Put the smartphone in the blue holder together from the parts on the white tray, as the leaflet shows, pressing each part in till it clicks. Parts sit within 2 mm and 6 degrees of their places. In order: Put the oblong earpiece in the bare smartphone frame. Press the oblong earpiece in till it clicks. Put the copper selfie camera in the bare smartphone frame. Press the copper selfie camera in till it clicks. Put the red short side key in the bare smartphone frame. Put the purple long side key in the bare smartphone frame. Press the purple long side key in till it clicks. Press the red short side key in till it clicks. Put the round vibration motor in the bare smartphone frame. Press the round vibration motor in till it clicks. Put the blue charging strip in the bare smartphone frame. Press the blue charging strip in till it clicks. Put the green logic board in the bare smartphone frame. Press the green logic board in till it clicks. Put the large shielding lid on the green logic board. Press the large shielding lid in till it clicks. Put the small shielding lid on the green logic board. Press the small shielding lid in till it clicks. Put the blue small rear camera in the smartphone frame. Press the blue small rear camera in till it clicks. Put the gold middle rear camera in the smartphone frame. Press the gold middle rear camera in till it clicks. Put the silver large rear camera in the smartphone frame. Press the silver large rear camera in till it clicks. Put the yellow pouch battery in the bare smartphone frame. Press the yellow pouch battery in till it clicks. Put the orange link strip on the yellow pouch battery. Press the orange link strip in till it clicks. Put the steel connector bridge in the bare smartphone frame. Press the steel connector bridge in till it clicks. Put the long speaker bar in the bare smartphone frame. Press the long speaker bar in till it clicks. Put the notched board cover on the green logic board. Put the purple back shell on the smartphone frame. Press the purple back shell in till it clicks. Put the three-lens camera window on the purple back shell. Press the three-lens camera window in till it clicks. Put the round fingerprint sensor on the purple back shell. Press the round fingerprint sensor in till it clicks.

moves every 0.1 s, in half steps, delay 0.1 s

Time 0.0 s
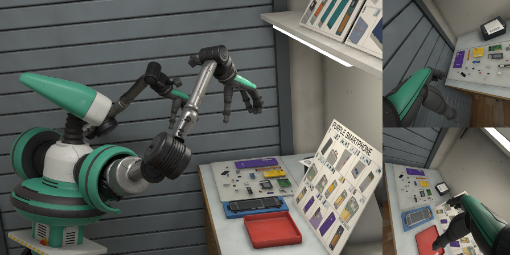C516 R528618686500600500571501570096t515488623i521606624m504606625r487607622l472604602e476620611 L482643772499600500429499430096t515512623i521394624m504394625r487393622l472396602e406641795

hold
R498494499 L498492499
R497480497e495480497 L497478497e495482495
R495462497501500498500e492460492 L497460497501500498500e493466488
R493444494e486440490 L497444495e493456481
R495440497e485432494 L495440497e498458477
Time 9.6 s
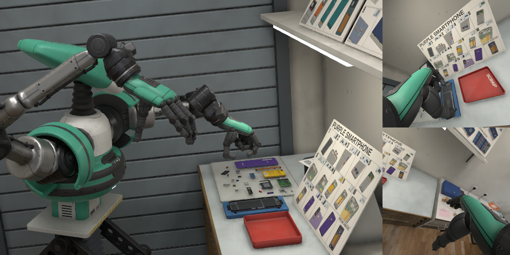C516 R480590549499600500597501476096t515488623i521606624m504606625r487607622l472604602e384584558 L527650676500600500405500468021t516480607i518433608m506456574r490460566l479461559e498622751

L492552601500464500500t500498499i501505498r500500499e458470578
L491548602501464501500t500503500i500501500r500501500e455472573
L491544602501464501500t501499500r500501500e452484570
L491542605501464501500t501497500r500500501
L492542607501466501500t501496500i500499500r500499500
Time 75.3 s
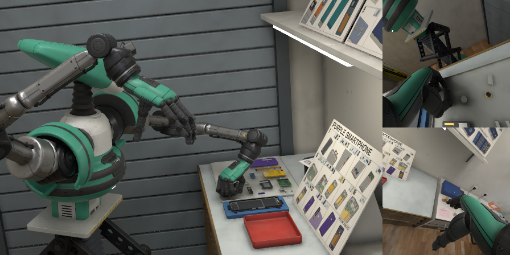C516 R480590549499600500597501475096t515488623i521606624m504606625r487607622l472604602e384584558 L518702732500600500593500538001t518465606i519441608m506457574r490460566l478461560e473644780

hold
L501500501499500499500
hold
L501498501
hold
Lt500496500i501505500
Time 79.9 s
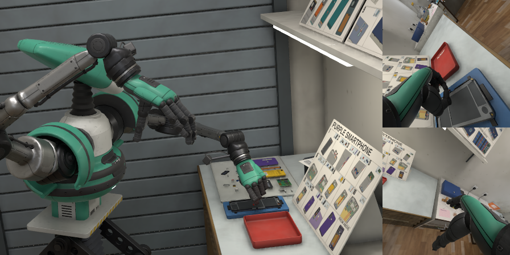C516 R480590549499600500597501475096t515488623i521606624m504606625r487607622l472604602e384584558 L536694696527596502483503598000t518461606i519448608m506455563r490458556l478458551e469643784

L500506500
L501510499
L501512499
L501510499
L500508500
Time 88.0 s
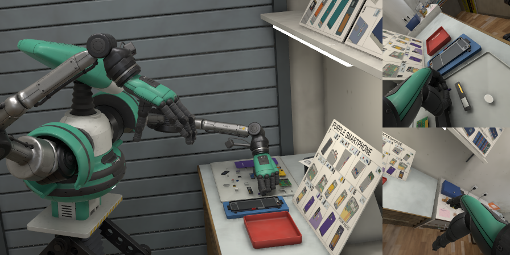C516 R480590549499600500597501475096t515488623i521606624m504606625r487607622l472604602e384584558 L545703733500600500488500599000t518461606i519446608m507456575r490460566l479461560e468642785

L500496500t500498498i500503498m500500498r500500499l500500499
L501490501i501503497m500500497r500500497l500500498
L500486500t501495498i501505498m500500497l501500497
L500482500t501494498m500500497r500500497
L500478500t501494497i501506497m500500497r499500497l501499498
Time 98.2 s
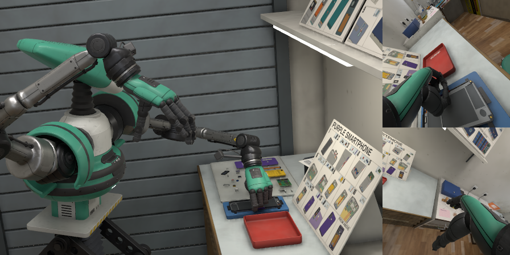C516 R480590549499600500597501476096t515488623i521606624m504606625r487607622l472604602e384584558 L535699694500600500485500599000t517459605i522450607m507456565r490458558l478459553e475648777

L499496499t501497499i498503499m500500501r500500501l501500500
L500486500t501492496i500507495m500500501r500500501l501501501
L500474500t502490496i502509494m499500500r500499500l501500500
L500466500m500499499r500499498l500500499
L500466500m500499498l500499499
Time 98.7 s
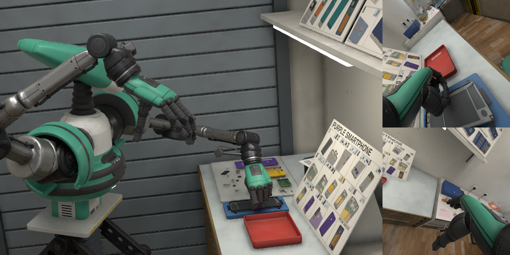C516 R480590549499600500597501476096t515488623i521606624m504606625r487607622l472604602e384584558 L535696694500600500485500599000t517459605i519449607m506456564r490457558l479459552e475648777

L500470500i502509494
L499482501t502493496i502507495m500500498r500499498l500499499
L499492501t501498499i501503498m500499497r500499498l500499498
Lt501501500i501500500m500500499r500500499l500500499
Lm500501503r500501502l501501502
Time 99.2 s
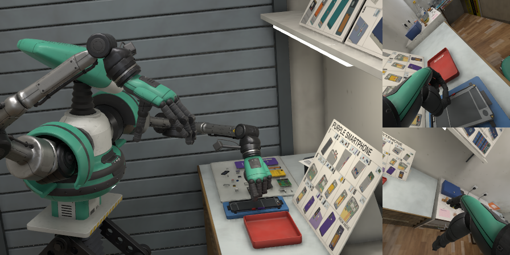C516 R480590549499600500597501475096t515488623i521606624m504606625r487607622l472604602e384584558 L535691694500600500485500599000t517459605i519449607m507454561r490456555l478457550e475646778

L500498503m500501504r500502502l501502502
L497498521t500502500i499498500m500501505r500501504l501502502
L492496547500502500500t500506501i499493500m500501507r500501504l501503503
L486496574t500508501i499489500m500501508r500501508l500500505
L483496593500504500500i498491500m500500506l500501504
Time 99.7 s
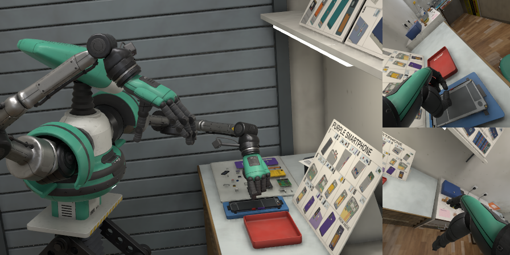C516 R480590549499600500597501476096t515488623i521606624m504606625r487607622l472604602e384584558 L534690700500600500486500599000t517464606i519444608m507456569r490459560l479461554e473644780

L482498603501504501500i499495500m500500504l500501503
L482500606501504501500l500501503
L482502606500504503500l500500502
L484502607499504501500i500501500
L485502605500504500500t500499500
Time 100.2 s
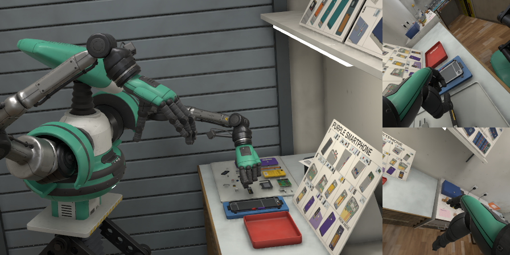C516 R480590549499600500597501476096t515488623i521606624m504606625r487607622l472604602e384584558 L529690726500600500489500599007t517469606i518437608m507457574r490459566l479461559e460631792

L484502604500504500500
L482502606501504501500
L482504606501504501500
L483508598501504501500
L484512591501504501500
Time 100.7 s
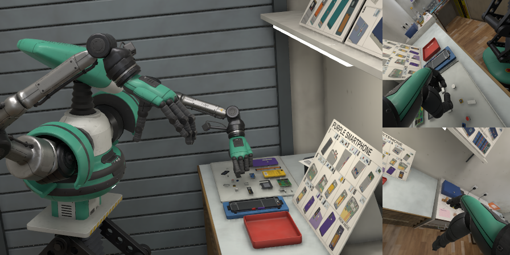C516 R480590549499600500597501476096t515488623i521606624m504606625r487607622l472604602e384584558 L525691753500600500492500600006t517468606i518438608m507457574r490459566l479461559e451617796

L488518570500504500500
L492522547
L495518523
hold
hold
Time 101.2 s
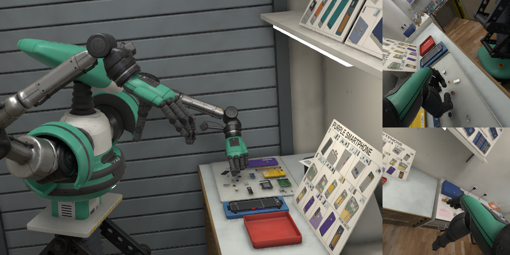C516 R480590549499600500597501476096t515488623i521606624m504606625r487607622l472604602e384584558 L523695766500600500494500600006t517468606i518438608m507457575r490459566l479461559e449614797

hold
hold
L500510500
L500522500
L499526501
L500522500
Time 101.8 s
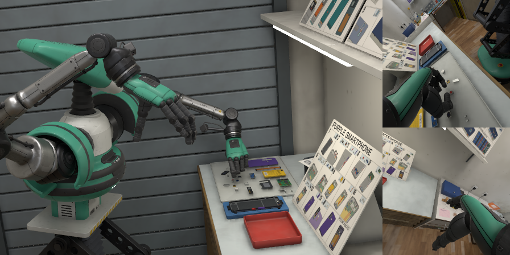C516 R480590549499600500597501475096t515488623i521606624m504606625r487607622l472604602e384584558 L523697766500600500494500600006t517468606i518438608m507457575r490459566l479461559e450615797

L500514500
L500510500
hold
hold
hold
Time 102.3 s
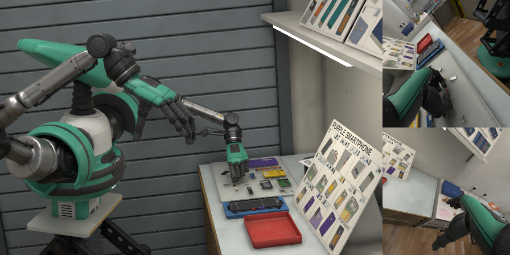C516 R480590549499600500597501475096t515488623i521606624m504606625r487607622l472604602e384584558 L523701766500600500494500600006t517468606i518438608m507457575r490459566l479461559e451617797

Lt500498500i500503500
Lt500496500i500505500
hold
Lt500497500i500505500
Li500505500
Lt500498500i501505500
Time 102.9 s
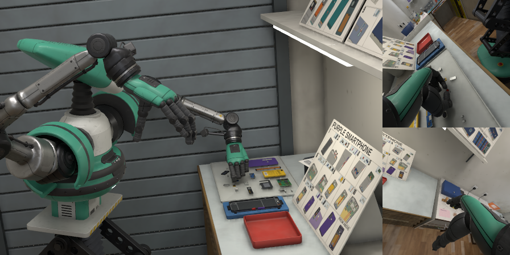C516 R480590549499600500597501475096t515488623i521606624m504606625r487607622l472604602e384584558 L523701766500600500494500600000t517464606i518443608m507457574r490459566l479461559e451617797

Lt500502499i500501499
Lt501499498i501502498m500500498r500500499l500499499
L500500500499500501500t501497498i501503498m500500497r500500497l501500497
L500498500m500500497l501499497
L500492500m500500497r500500497
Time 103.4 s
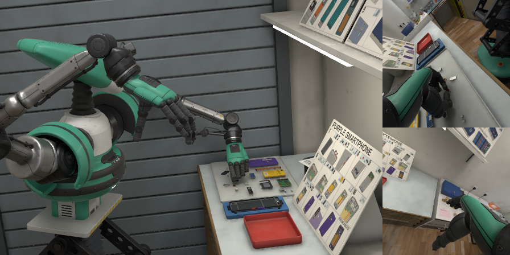C516 R480590549499600500597501476096t515488623i521606624m504606625r487607622l472604602e384584558 L523701766500600500494500600000t518465606i519445608m507457573r490459564l479461558e451617797

L500488500t500496498i500504498m500500497r500500497l500500498
L500484500m500500497l500500498
L500480500m500500497r500500497l500500498
L500478500
L499484499m500500497r500499498l500499498
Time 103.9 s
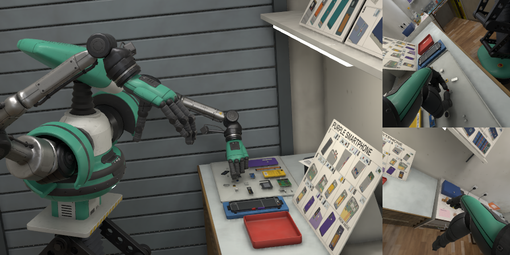C516 R480590549499600500597501475096t515488623i521606624m504606625r487607622l472604602e384584558 L523698767500600500494500600000t518465606i519445608m507456568r490459560l479460554e450616797

hold
hold
Lm500499499r499499499
L501498499
L499482486
L497468468
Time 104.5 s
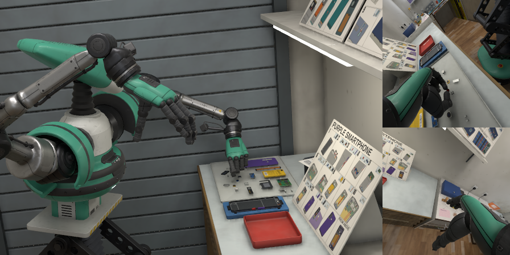C516 R480590549499600500597501476096t515488623i521606624m504606625r487607622l472604602e384584558 L523696766500600499494500600000t518465606i519445608m507456565r490458558l478459552e450614797

L496466439
L496478412
L494488397
L494494394500500500500
L495496395
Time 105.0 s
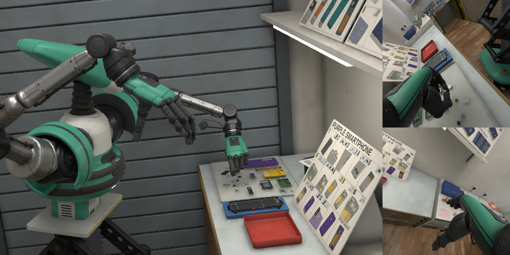C516 R480590549499600500597501475096t515488623i521606624m504606625r487607622l472604602e384584558 L522690750500600500494500600000t518465606i519445608m507456564r490458558l478459552e450613797

L495498395
L495502395
L494506397
L494512403e536560481
L496518412501498499500
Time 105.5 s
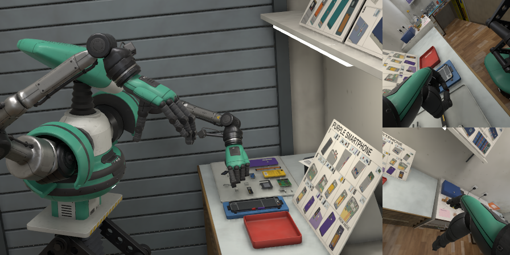C516 R480590549499600500597501475096t515488623i521606624m504606625r487607622l472604602e384584558 L521690723499600500494500600000t518465606i519445608m507456564r490458558l478459552e456626795

L497526438
L497530465
L498522487
hold
hold
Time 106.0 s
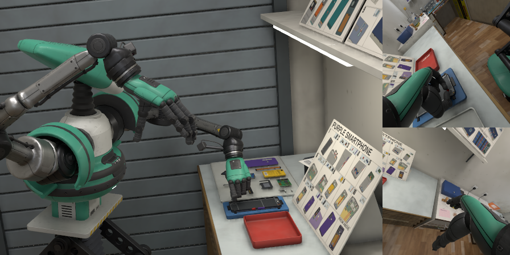C516 R480590549499600500597501475096t515488623i521606624m504606625r487607622l472604602e384584558 L520696709500600501494499600000t518465606i519445608m507456564r490458558l478459552e462636790

L500500500
hold
L500504500
L500508500497500500500
L500508500
L500508500
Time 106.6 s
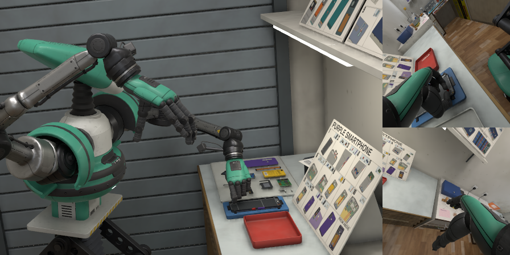C516 R480590549499600500597501475096t515488623i521606624m504606625r487607622l472604602e384584558 L520697709500600500494500600000t518465606i519445608m507456564r490458558l478459552e462636790

hold
L500504500
hold
hold
hold
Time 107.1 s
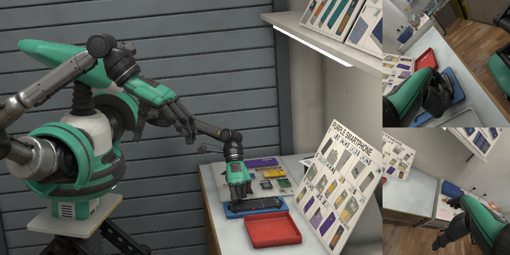C516 R480590549499600500597501476096t515488623i521606624m504606625r487607622l472604602e384584558 L520699709500600499494501600000t518465606i519445608m507456564r490458558l478459552e462637790

Lt500498500i501502499
Lt500501500i500501500
Li500499500
Lt500502500i499498500
Lt500503500i499496500
Li499495500m500500502r500500502l500500502
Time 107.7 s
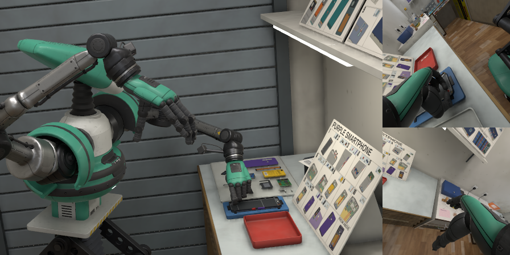C516 R480590549499600500597501476096t515488623i521606624m504606625r487607622l472604602e384584558 L520698709500600499494501600001t518466606i519444608m507456564r490458558l478459552e462637790

Lm500501504
hold
L500496500r500501501
L500490500r500501501l500501501
L499482501t500499500m500500502r500500502l501501502
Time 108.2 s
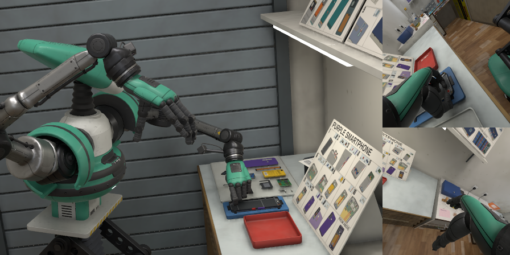C516 R480590549499600500597501475096t515488623i521606624m504606625r487607622l472604602e384584558 L520698709500600499494501600005t518468606i518439608m507457568r490458560l478459554e462637790

L500472503m500500504r500500502l501502503
L499466504501500499500m500500504r500500502l501501504
L499466504r500500502l500500502
L499474504m499500502r500500502l500500502
Lr500500502
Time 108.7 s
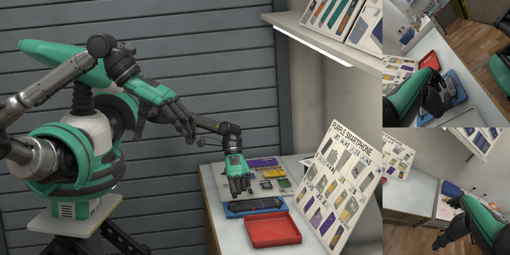C516 R480590549499600500597501476096t515488623i521606624m504606625r487607622l472604602e384584558 L520692710501600500493500600004t518467606i518439608m507457572r490459563l479461558e461634791

hold
L500500500r500501501
Lr500501501
Lt503498501i500497502m500500502
Lt524487502i498480509m500500514r500501507l501500502
Lt541471495i501447507m498472545r499494531l500500514
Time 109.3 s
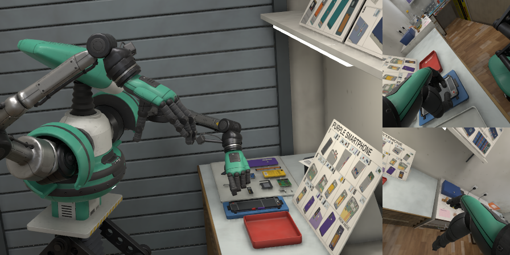C516 R480590549499600500597501476096t515488623i521606624m504606625r487607622l472604602e384584558 L520690710501600500494500600004t520466607i518437610m506457575r490460566l478461559e461633792

Lt541455482i505432492m497419544r494454553l492477541
Lt521449471i508443479m499399514r493402528l481436536
Lt495455470i508471481m501426485r494410501l481419507
Lt488474482i505490491m501470483l488446488
Lt493490491i501501501m500494495l498482489
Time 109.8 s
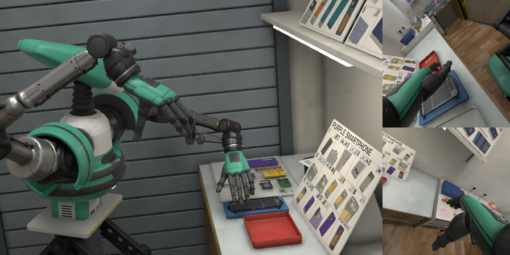C516 R480590549499600500597501475096t515488623i521606624m504606625r487607622l472604602e384584558 L520690710500600500494500600029t563401577i525359599m504356611r483367608l460390596e461633791

Lt499506505i494523519m499522513r500506505
Lt496522512i491555530m500570514r502546517l502518510
Lt485536514i493580522m501595480r505587496l511559507
Lt473543503i497566507m502572453r507583458l517574478
Lt471538495i501540497m501531456r506546451l513553461
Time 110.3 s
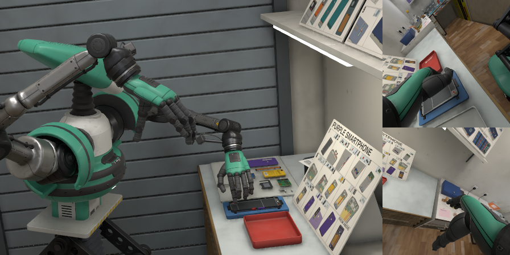C516 R480590549499600500597501475096t515488623i521606624m504606625r487607622l472604602e384584558 L520690710501600500494500600000t547424588i516426629m505442608r486435612l467427603e461633792

Lt481522495i501514497l509517468
Lt492509496i500505499m501501495l503502487
Lt498502498i500504499m501500498r500500494l501500494
L500504500t498502499i500502499l500500496
L499510499501498501500t498502499i500502499m500500499l500499497
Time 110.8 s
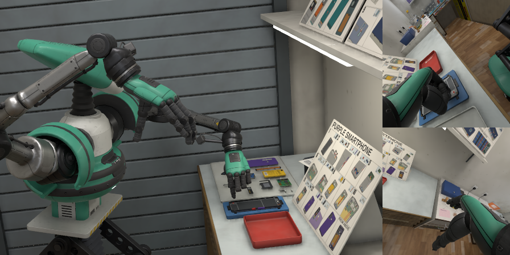C516 R480590549499600500597501476096t515488623i521606624m504606625r487607622l472604602e384584558 L520690710501600500494500600000t524454581i517450625m506457575r490460568l478462562e461633792

L497516500
L497516500t499500499i500498501
L499514501i500498501
L500514500
L501512499
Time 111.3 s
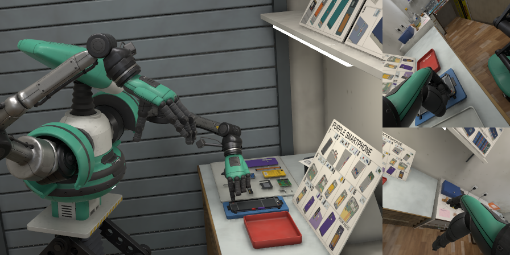C516 R480590549499600500597501476096t515488623i521606624m504606625r487607622l472604602e384584558 L519694710500600501493499600000t522456580i518452625m506457575r490460566l478461560e461634791

L501508499
L503506500
L506508500
Li499498501
L502508504
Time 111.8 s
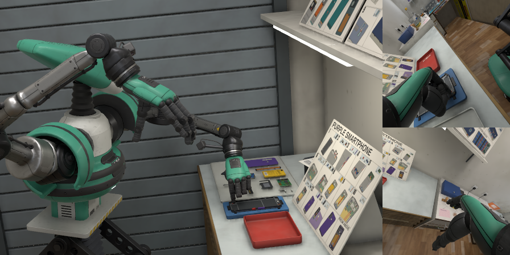C516 R480590549499600500597501475096t515488623i521606624m504606625r487607622l472604602e384584558 L520695709500600500493500600000t522456580i518455624m506457575r490460566l478461560e462635791

Li499496501
hold
Li499496501
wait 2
L502498504
L502490504i499495502
L501480501i499495502
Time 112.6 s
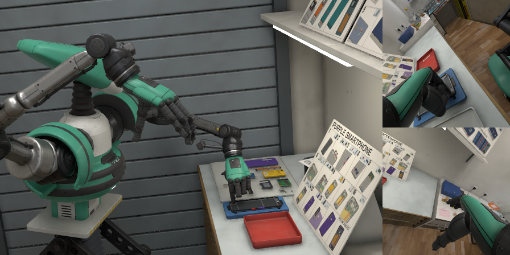C516 R480590549499600500597501475096t515488623i521606624m504606625r487607622l472604602e384584558 L520695710500600500493500600000t521456580i518454624m506457575r490460566l478461560e462635791

L500474500i499497501
L499472499i500501500
L499476499
L500486500
hold
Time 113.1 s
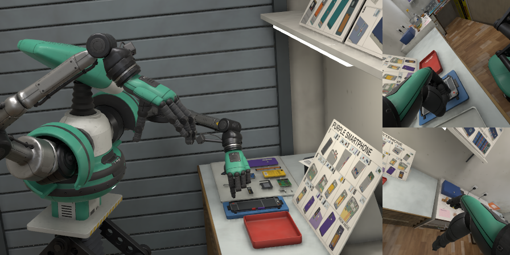C516 R480590549499600500597501475096t515488623i521606624m504606625r487607622l472604602e384584558 L520689710500600501493499600000t522456580i517452625m506457575r490460566l478461560e461633791

hold
hold
hold
Lt499500508i499492502
Lt497508529i497473504
Lt495533542i498455502
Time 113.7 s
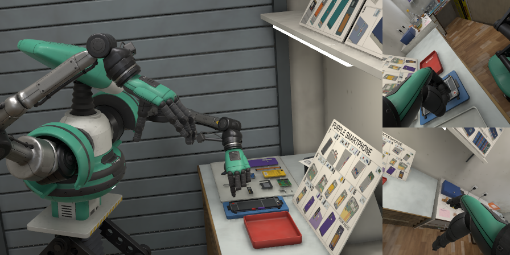C516 R480590549499600500597501475096t515488623i521606624m504606625r487607622l472604602e384584558 L520689710500600501493499600000t521456585i516447626m506457575r490460566l478461560e461633791

Lt495551533i499454497l501500500
Lt497544514i501469495
Lt499526499
L500498500t499510498
hold
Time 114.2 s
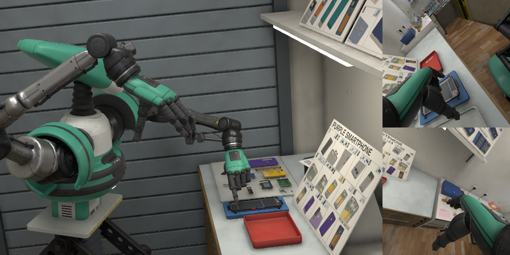C516 R480590549499600500597501475096t515488623i521606624m504606625r487607622l472604602e384584558 L520689710500600501493499600068t516509624i515395624m506457575r490460566l478461560e461633791

hold
L508500527t500490501i499505501
L517500556t500485501i499510502
L527500587t501486498i500511501
L532500602t500489493i500513496
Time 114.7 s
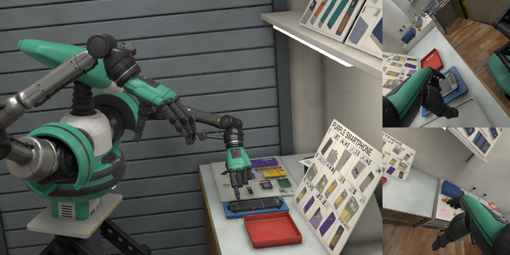C516 R480590549499600500597501476096t515488623i521606624m504606625r487607622l472604602e384584558 L522689717500600501493499600055t515500624i515402625m506457575r490460566l478461560e460631793

L535500610t500489485i500511491
L535500610499502501500t500492487i500511485
L535502610t500497500i500504497m500500499r500500499l500500499
L536502612t500500499i500500498m500500499r499500500l501500500
L536504612t500499497i500500501
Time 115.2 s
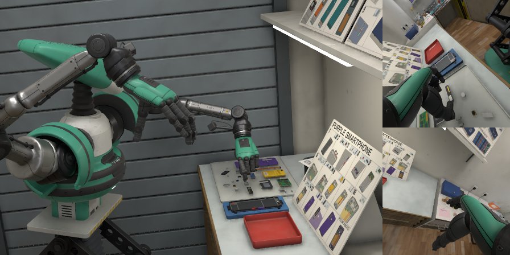C516 R480590549499600500597501475096t515488623i521606624m504606625r487607622l472604602e384584558 L531689745500600499493501600034t515486614i515418615m506457574r490460566l478461559e456625795

L536506609t500496494i500502501m500500499r500500499l500500499
L535510605t500495497i500503503m500500497r500500497l500500497
L531516596503502500500m500500497l501500497
L523526570t500503500i500499496m500500502r500500502l500500501
L515530543i500497494r500500502l500500502
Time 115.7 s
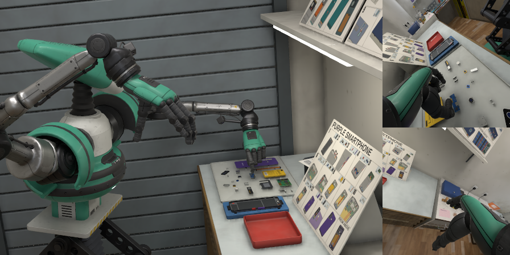C516 R480590549499600500597501475096t515488623i521606624m504606625r487607622l472604602e384584558 L539691771500600499494501600028t515482608i515421617m506457571r490460563l479461557e460630793

L507522520i500497495
Li500501496r500499501
hold
hold
L500512500
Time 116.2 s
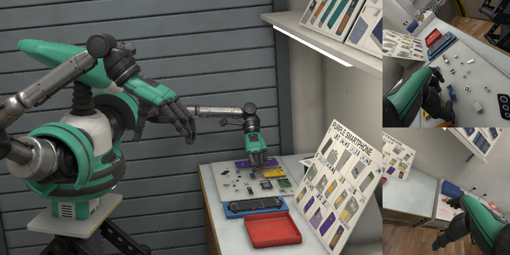C516 R480590549499600500597501476096t515488623i521606624m504606625r487607622l472604602e384584558 L541695775500600500494500600032t515486608i515420609m506457574r490460566l478461559e462634791

L500524500
L500528500
L501522499
L500516500500498497500
L499510499
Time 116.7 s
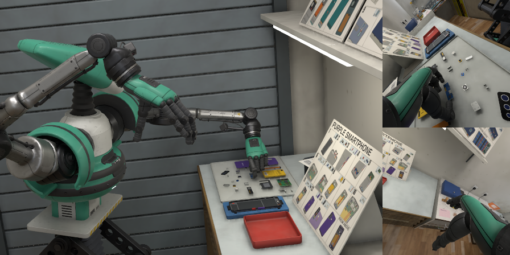C516 R480590549499600500597501475096t515488623i521606624m504606625r487607622l472604602e384584558 L541700775500600500494500600032t515486608i515420609m506457574r490460566l478461559e463636790

L500504500
L500502500
L500500500
hold
hold
hold
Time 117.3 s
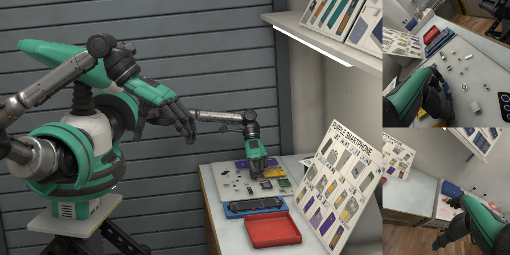C516 R480590549499600500597501475096t515488623i521606624m504606625r487607622l472604602e384584558 L541701775501600500493500600032t515486608i515420609m506457574r490460566l478461559e463636790

Lt501495498i501505498
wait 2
Lt501495499i501505500
Lt501496500
Lt500501500i500501500
Lt500498499i500503498m500500498r500500498l501500499
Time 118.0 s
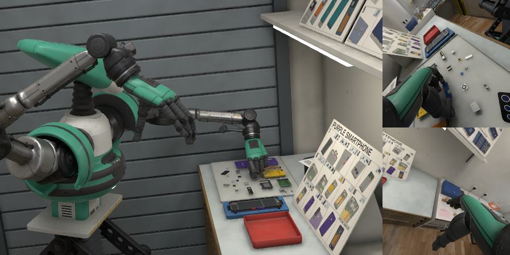C516 R480590549499600500597501475096t515488623i521606624m504606625r487607622l472604602e384584558 L541701775501600500493500600025t517481607i517426608m506457574r490460566l478461559e463636790

Lt499497499m500500497r500500497l501500497
L500498500t500495499i501504499m500500497r500500497
L500496500t500496499m500500497r500500497l501500497
L500490500m500500497r500500497
L500486500m500500497r500500497l500500498
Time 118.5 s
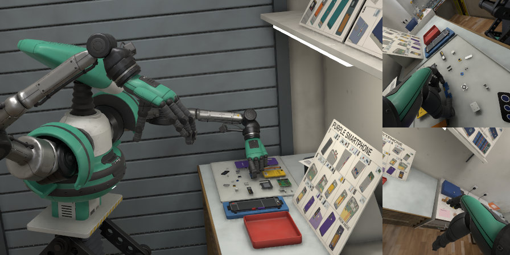C516 R480590549499600500597501476096t515488623i521606624m504606625r487607622l472604602e384584558 L541701775501600500493500600025t516481607i517426608m506456570r490460562l479461556e462636790

L500482500
L500478500m500500497r500499497l500499498
L500480500
hold
Lm500499498r500499499l500499499
